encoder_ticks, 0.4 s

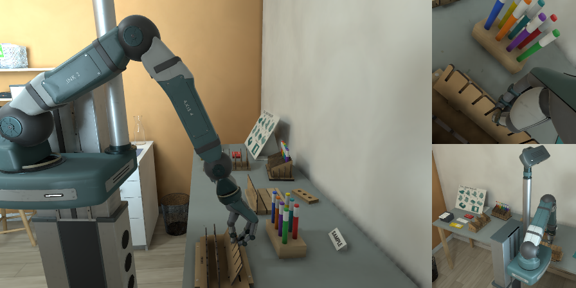R joints -95 51 106 3 -2, 2 506 73, 5 -29 -96, -11 95 -29, 0, tips 15 40 124, 21 54 125, 4 55 125. Torso joints 748. Base. Camera 669 494 534, -97 -6 -26, -5 100 -2
967,2628,3252,2085,2023,0,15,40,124,21,54,125,4,55,125,748,0,0,2048

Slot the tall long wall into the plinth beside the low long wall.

968,2602,3358,1903,2026,0,16,48,121,21,49,123,4,52,124,748,0,0,2048
